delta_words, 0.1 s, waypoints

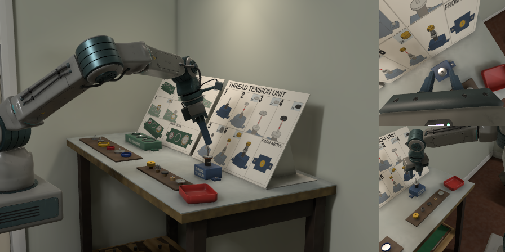R 56 350 1620, 34 94 2, 5 1 -100, 36. Camera 469, 0 19 98, 100 0 0

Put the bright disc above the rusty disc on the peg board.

R right 4 down 22 tipaway 0
